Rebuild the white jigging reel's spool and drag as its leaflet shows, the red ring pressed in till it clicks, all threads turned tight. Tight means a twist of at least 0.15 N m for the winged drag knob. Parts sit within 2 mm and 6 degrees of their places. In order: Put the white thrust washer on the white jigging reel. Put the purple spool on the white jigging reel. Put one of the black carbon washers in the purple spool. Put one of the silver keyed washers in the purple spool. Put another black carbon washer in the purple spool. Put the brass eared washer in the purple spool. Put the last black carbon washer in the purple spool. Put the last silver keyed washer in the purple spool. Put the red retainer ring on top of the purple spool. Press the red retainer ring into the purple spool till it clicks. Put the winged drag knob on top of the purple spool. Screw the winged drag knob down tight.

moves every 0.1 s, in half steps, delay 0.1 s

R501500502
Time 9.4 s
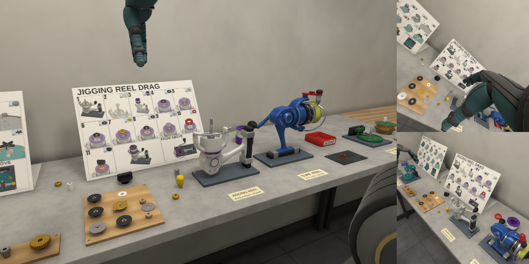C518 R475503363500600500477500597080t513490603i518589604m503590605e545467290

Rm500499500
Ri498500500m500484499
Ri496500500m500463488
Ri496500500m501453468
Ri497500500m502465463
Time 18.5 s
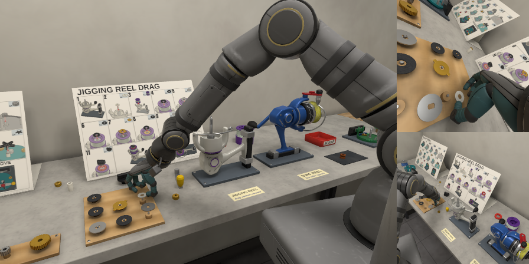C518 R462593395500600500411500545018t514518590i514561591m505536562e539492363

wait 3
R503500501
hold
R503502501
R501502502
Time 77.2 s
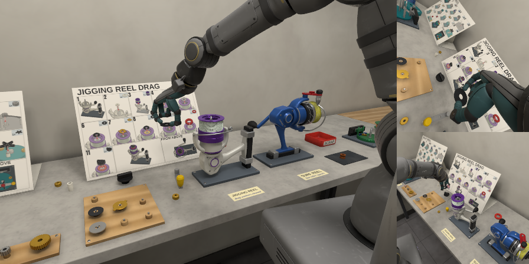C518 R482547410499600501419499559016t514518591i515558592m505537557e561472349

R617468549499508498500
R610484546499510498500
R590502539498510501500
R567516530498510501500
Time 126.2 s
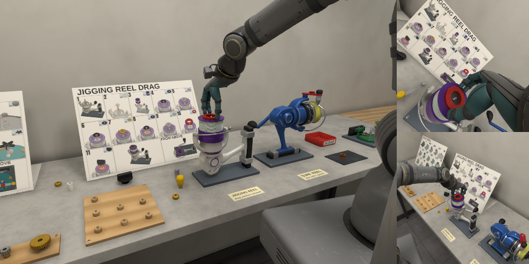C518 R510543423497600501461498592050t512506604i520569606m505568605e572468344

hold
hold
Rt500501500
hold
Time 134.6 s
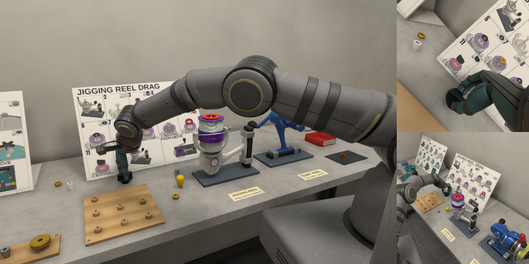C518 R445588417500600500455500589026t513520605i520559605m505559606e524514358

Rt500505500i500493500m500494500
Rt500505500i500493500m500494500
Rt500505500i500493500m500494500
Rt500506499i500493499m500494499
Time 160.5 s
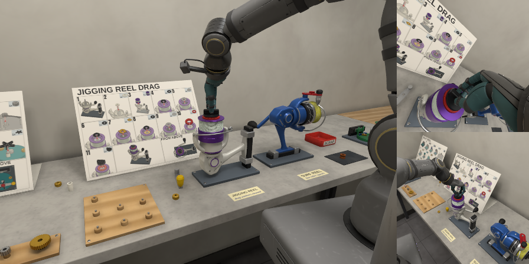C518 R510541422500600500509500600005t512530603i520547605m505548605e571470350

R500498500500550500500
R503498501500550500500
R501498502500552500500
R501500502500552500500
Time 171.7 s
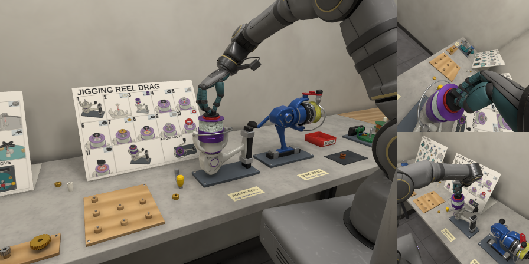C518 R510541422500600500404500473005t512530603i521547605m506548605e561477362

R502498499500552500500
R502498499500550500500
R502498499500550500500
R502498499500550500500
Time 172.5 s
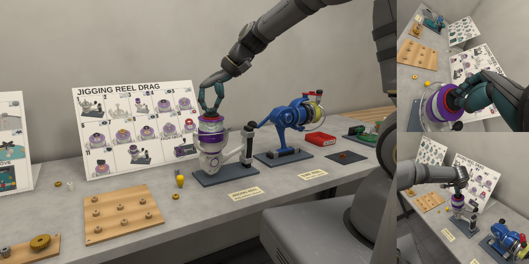C518 R510541422500600500404500529005t512530603i521547605m506548605e568470350

R502498499500550500500
R502498499500552500500
R502498499500552500500
R502498499500550500500
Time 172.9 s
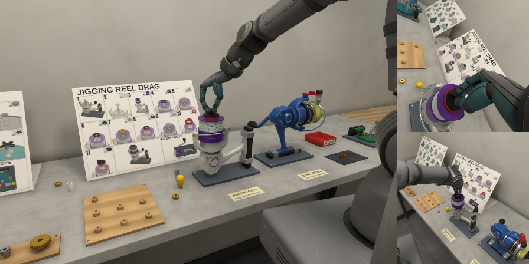C518 R510541422500600500417500555005t511530603i521547605m506548605e571469346

R502498499500550500500
R502498499499550498500
R502498499499552498500
R502498499499552498500
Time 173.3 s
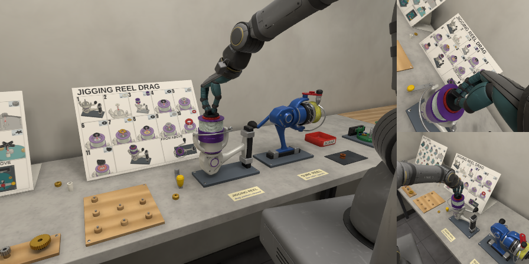C518 R510541422500600500439500579005t511530603i521547605m506549605e573468344

R502498499500552500500
R502498499500552500500t509537475m498479487
R502498499500552500500
R502498499501552497500e469506492
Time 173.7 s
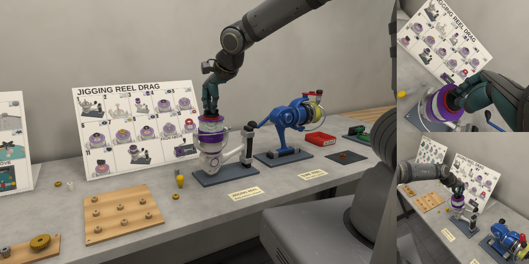C518 R510541422499600500461500592005t511530603i521547605m506549605e571468343

R500498500501552497500
R499498498501552497500
R499498498500552500500
R499498498500552500500
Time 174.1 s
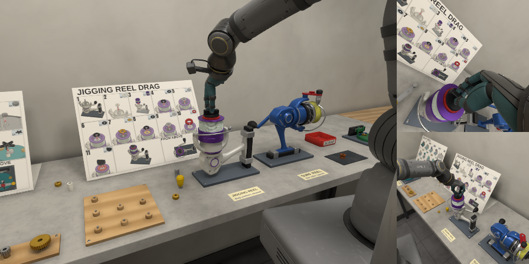C518 R510541422500600500494500600005t512530603i521547605m505548605e566469342

R499498498500552500500
R499498498499552498500
R499498498499552498500
R499498498500550500500
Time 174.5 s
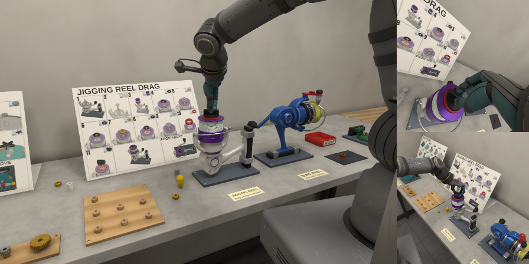C518 R510541422500600500524500597005t512530603i521547605m505548605e560471341

R499498498500550500500
R499498498500552500500
R500498500500552500500
R499498498500552500500
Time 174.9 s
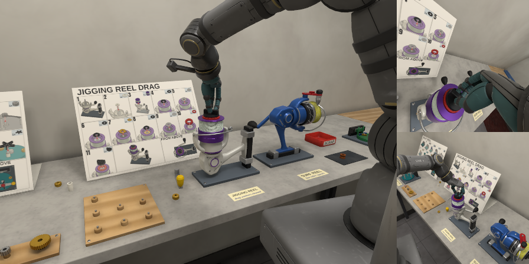C518 R510541422500600500547500588005t512530603i521547605m505548605e552475342

R499498498498552501500
R498498501497552499500
R498498501497552499500
R498498501499550498500
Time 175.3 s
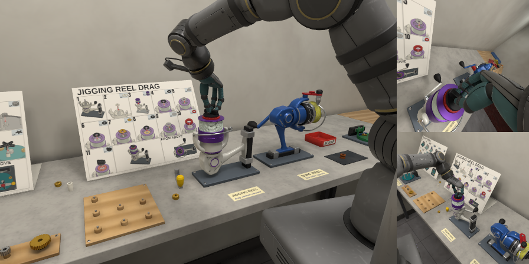C518 R510541422500600500574500567005t512530603i521547605m505548605e545480344

R497498499500548500500
R497498499500536500500
hold
hold
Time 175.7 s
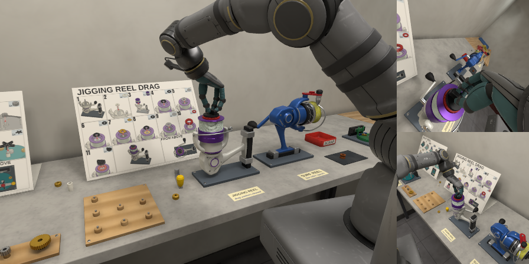C518 R510541422500600501588500547005t512530603i521547605m505548605e539485347

R498498501
hold
hold
R501500502500500500500
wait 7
Rt506531484i496484492m499484491
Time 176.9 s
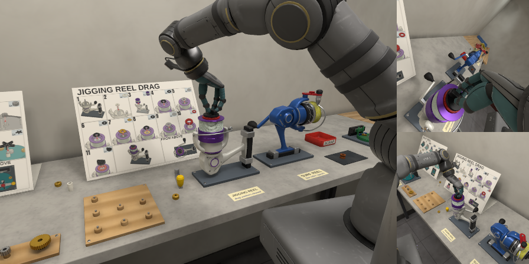C518 R510541422500600501589499545005t512530603i521547605m505548605e538486348

Rt502511497i498494498m500494498
Rt500499500i501500500m501500500
Rt500499500i501501500m501501500
Rt500499499i501501499m500502499
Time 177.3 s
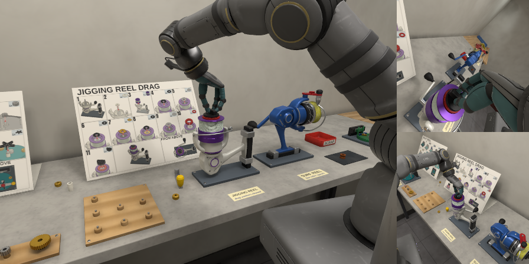C518 R510541422500600501589499545007t512529604i519548605m505548605e538486348

Rt500499499i500502499m500502499
R503500501t500495500i500505500m500506500
Rt500494500i500508500m500508500
Rt500495501m500506501
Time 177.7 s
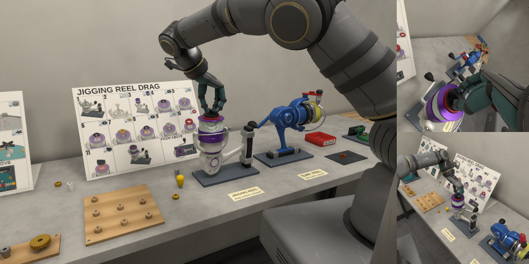C518 R510541422500600501589499545013t512526603i521552605m506552605e538486348

Ri500503500
R503496501
R500488500
R500478500
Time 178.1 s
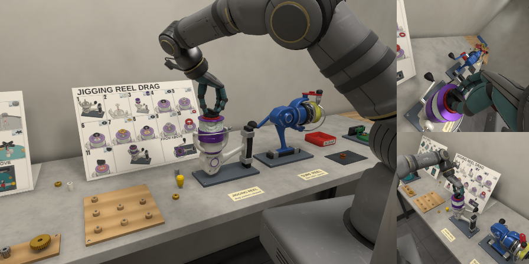C518 R510541422500600500589499545024t512521604i521557605m506558605e538486348

R500470500498500501500
R502468499498494501500
R501476502498458501500
R503486501500416500500
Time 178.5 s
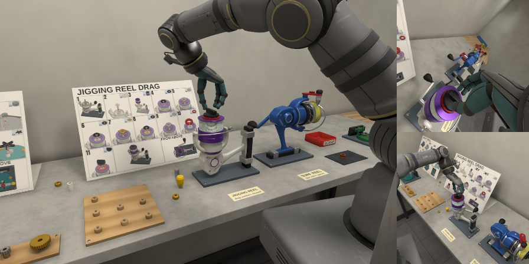C518 R510537422500600500589500546024t512521604i521557605m506558606e539485348

R503494501500384500500
R502498499500370500500
R500500500500366500500
R500500500501366502500
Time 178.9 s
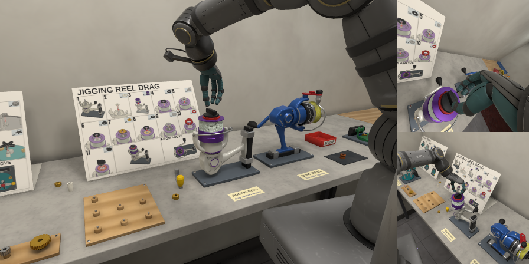C518 R510535422500600500552500586024t512521604i521557605m506558606e552475342

R500500500501372502500
R502498499501378502500
R502498499501386502500
R503496501501392502500
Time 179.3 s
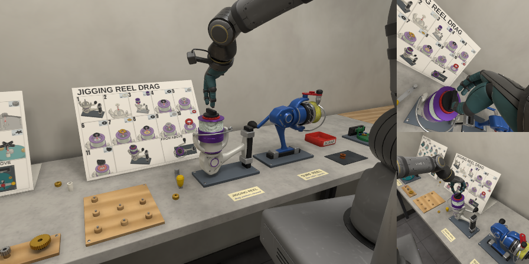C518 R510535422500600499479501598024t512521604i521557605m506558606e570469342

R502496506501398502500
R502498506500396500500
R500498504503392501500
R499496503501384504500
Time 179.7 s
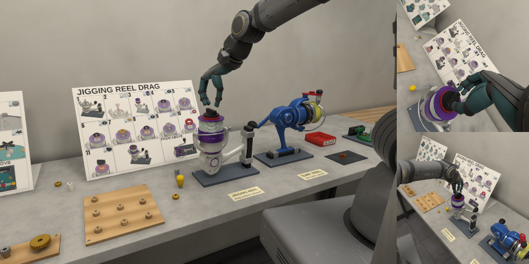C518 R510535422501600499427502569024t512521604i521557605m506558606e573468344

R497496503501374504500
R499496503501368504500
R499498503499366503500e432552590
R500504500499392503500
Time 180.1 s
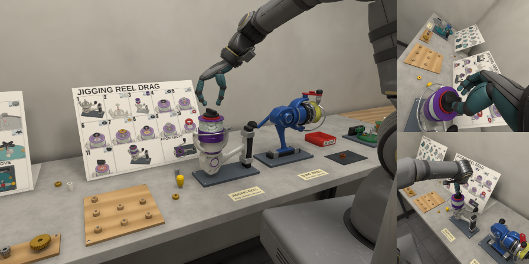C518 R510535422501600500400501506024t512521604i521557605m506558606e565472353

R499510498499432503500
R501518497
R501522497500492500500
R502524499
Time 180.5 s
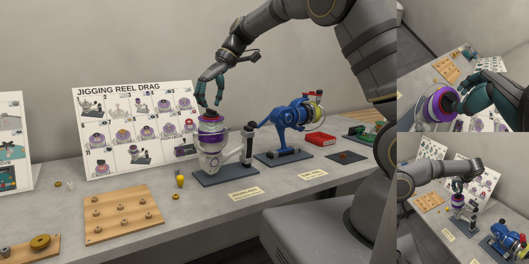C518 R509536422500600500408500460024t512521604i521557605m506558606e559478363

R500522500
R502516499
hold
hold
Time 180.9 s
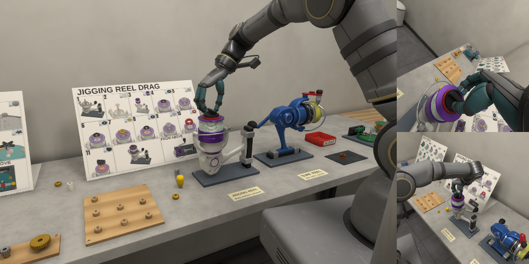C518 R509540422500600500409500459024t512521604i521557605m506558606e558479363

hold
R501500502t501503500i499498500m500496499
Rt501505500i499496500m500494499
hold
Rt500504500i500496500m500495500
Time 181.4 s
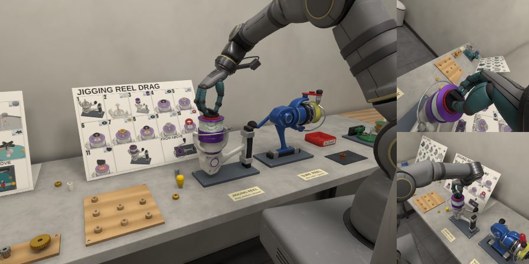C518 R509540422500600500409500459021t512522604i520556605m506556605e558479363

Rt500503500i500496500m500496500
Rt500501500m500496500
Rt500498500i500496500m500496500
Ri500496500m500496500
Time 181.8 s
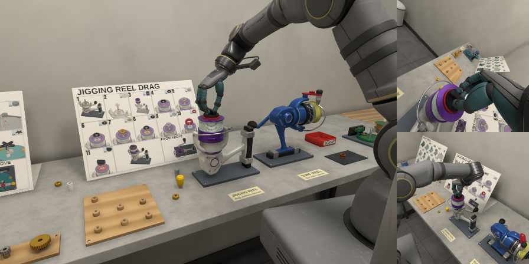C518 R509540422500600500409500459012t513526604i520551605m506550605e558479363

Rt500499500i500496500m500501500
Ri500496500
Ri500496500
Rt501511497i499496498m499494498
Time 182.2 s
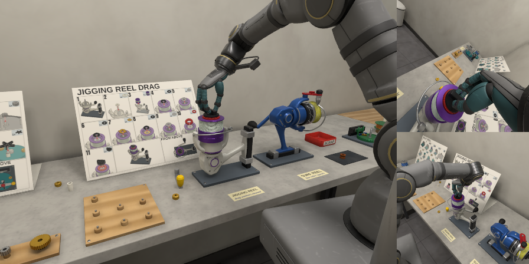C518 R509540422500600500409500459011t513524604i520547605m506549605e558479363

Rt503527489i497488494m499486493
Rt505539478i496481489m498480489
Rt506539476i496480489m498481488
Rt506539476i496479489m497480488
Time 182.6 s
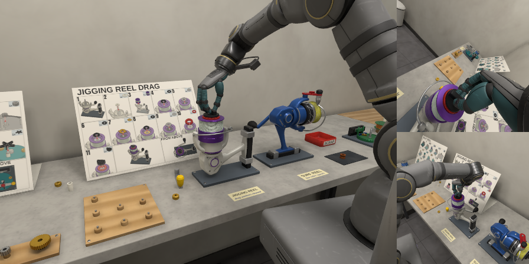C518 R509541422500600500409500459006t513527604i519546605m507547604e558479363

hold
hold
hold
R503498501500502500500
R503498501500516500500
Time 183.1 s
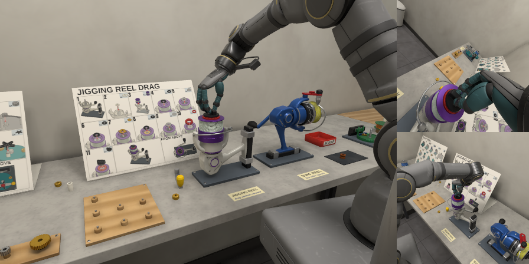C518 R509540422500600500409500459005t513528604i520546605m505546604e558479363

R503498501500532500500
R503498501500544500500
R503498501500550500500
R503498501500552500500
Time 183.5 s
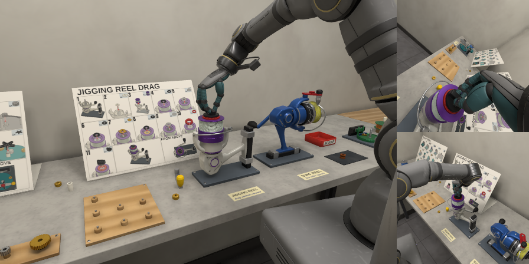C518 R509540422500600500403500476005t513528604i520546605m505546605e560477360

R503498501500552500500
R502498499500552500500
R502498499500550500500
R502498499500550500500
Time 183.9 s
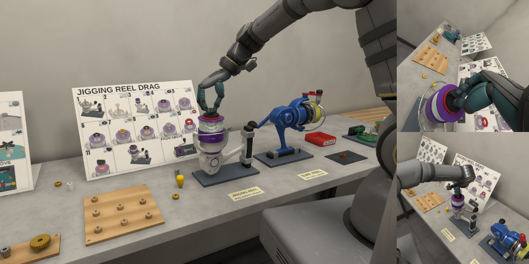C518 R509540422500600500400500506005t512528604i520546605m505546605e564473354

R502498499500550500500
R502498499500552500500
R502498499500552500500
R504498499500552500500
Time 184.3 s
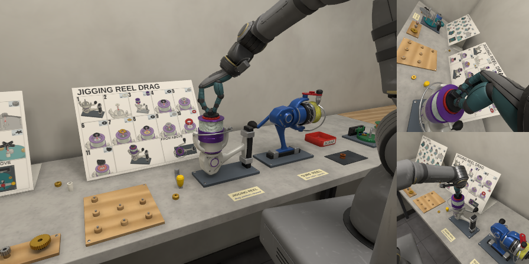C518 R509540422500600500406500534005t512528604i520546605m505546605e567470349

R504498499500550500500
R503498497500550500500
R501498497500550500500
R501498497500550500500m498479486
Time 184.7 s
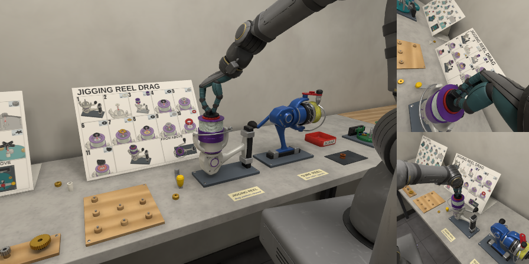C518 R509540422500600500420500560005t512528603i520546605m505547605e571469345

R501498497500550500500
R503498497500552500500
R503498497499552498500
R503498497499552498500
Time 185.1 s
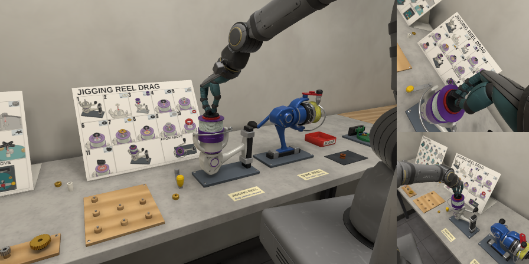C518 R509540422500600500441500581005t510529603i520545605m506548605e572468343

R504498499499552498500i496481489m497476484e480502488
R504498499500552500500
R504498499500552500500
R506498498499552498500t514537476i496483490
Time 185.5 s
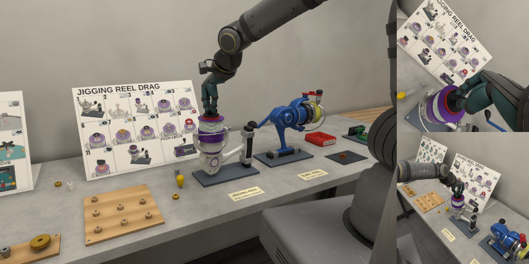C518 R509540422500600500463500593004t507529603i519544604m506549605e570469342

R505498496499554498500
R505498496499554498500
R503498497499554498500m497474483
R503498497497552499500
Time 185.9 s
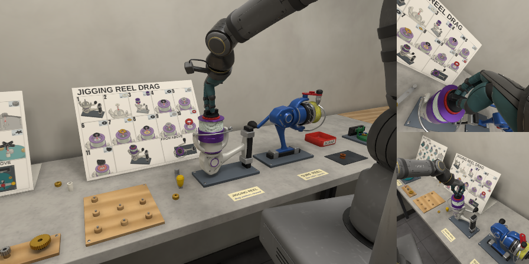C518 R509541422500600500496500600004t508529603i520543604m507550606e564470340

R502498495497552499500
R502498495497552499500t515538476m497474482
R502498495499552498500e447524490
R502498495499542498500
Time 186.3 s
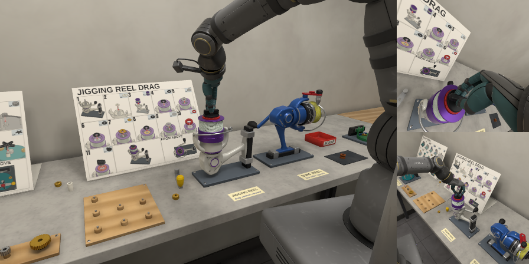C518 R509541422500600500525500597005t508529603i520543604m506550606e556473339

R502498493500532500500
R502498493498524501500
R502498493498520501500t516538475m497473481
R502498493497518499500
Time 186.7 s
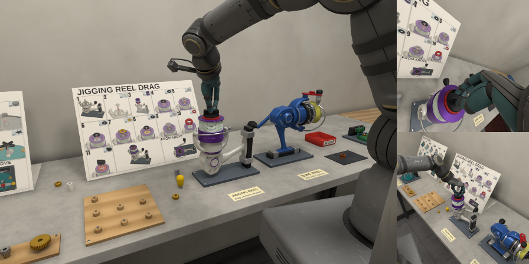C518 R509540422499600501542500591005t508529603i520543604m506550606e551475338

R502498493497518499500
R500498494497518499500
R500498494497518499500
R500498494498520501500
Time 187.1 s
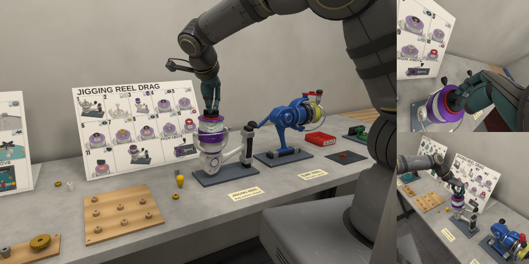C518 R510541422500600500550500586005t509529603i520544604m506550606e548477338

R500498494500520500500
R500498494498520501500t517538475m497472480
R500498494497518499500
R500498494497518499500
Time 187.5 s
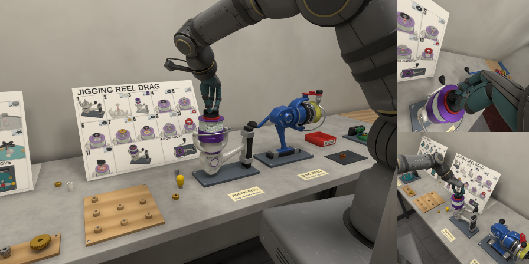C518 R510541423500600501559500581005t509529603i520544604m506550606e545479339

R500498494497518499500
R500498494498518501500
R500498494498520501500
R502498499500496500500
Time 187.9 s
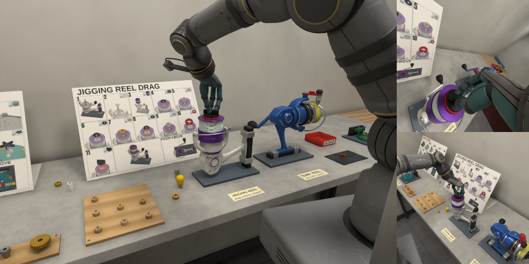C518 R510540423500600500566500575005t509529603i520544604m506550606e543480340

hold
Rt517539474m497472479
hold
hold
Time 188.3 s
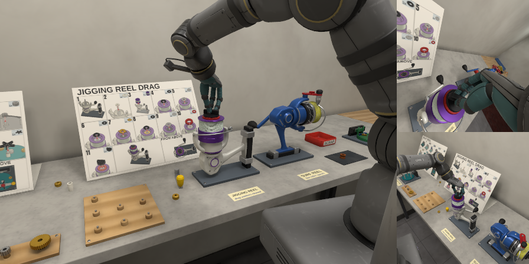C518 R510541423500600501564499577005t510529603i520544604m506549605e543480340

Rt513528486i496488494m498480488
Rt503507498i499497499m499495498
Rt500499500i501500500m500501500
Rt501499500i502501500
Rt501499500i501502500m500502500
Rt501498500m500502500
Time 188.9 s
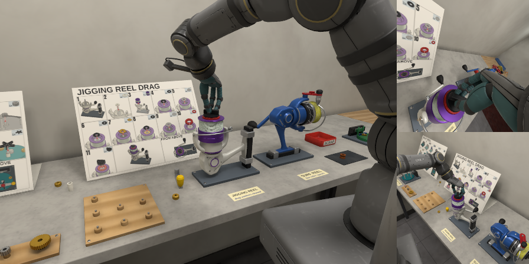C518 R510540422500600501564500577010t509526604i521546605m506552606e544480340

Rt502494500i501508500m500506500
Ri500510500m500507499
Rt502496500i499509500m499505499
Rt502499501m499501500
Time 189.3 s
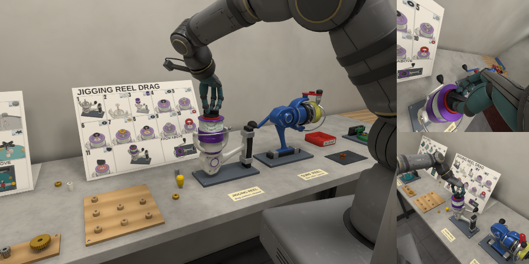C518 R510540422500600500564500577022t511521604i521554605m506558605e543480340

R503498501500498500500
R503492501500490500500
R503484501500480500500
R502472499500470500500
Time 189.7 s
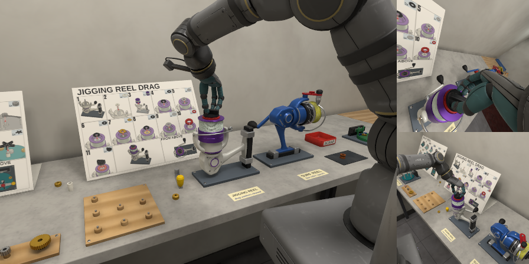C518 R510540422500600500562500579024t512521605i520558605m505558605e544480339

R505462496500464500500
R515456484500462500500
R528454468500460500500
R544454447500460500500
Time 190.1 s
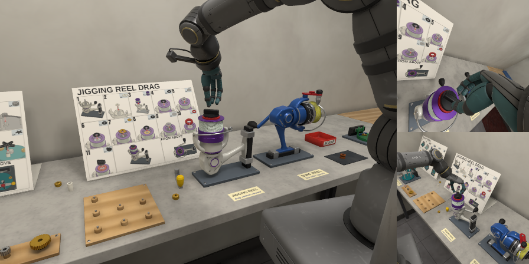C518 R511534421500600501545499589024t513521605i520558605m505558605e551475338

R553456432498460501500
R556462429498460501500
R550466436497462499500
R540472453500470500500
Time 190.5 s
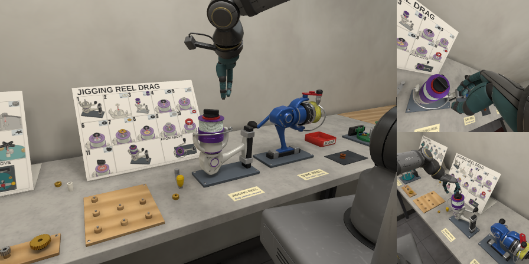C518 R519527410499600500523500597024t513521605i520558605m505558605e578467341

R526478468500480500500
R515488484500490500500
hold
hold
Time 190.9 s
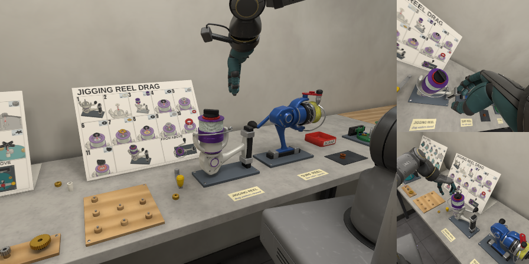C518 R523523404499600500511500599024t513521605i520558605m505558605e595469347

hold
hold
hold
hold
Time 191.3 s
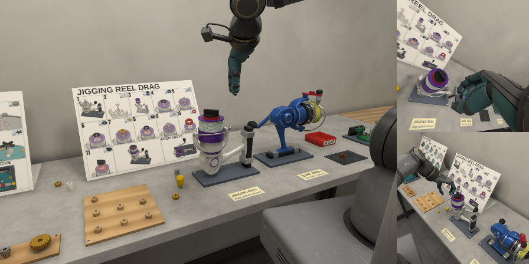C518 R523523404500600500511500599024t513521605i520558605m505558605e596470348

hold
hold
hold
hold
